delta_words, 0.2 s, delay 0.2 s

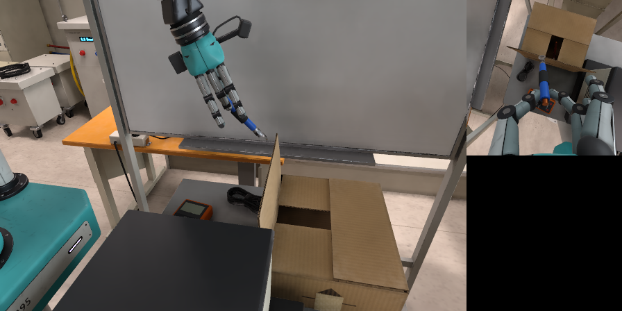R -22 220 535, 37 93 5, 13 0 -99, 8, tips 0 -11 121, 19 65 122, 0 11 122, -19 66 122. Camera 1270, -2 53 85, 100 4 0

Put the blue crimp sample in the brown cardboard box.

R right 68 down 43 near 11 cw 12 tipright 3 close 8t500520490i500500500m500471482r500500500
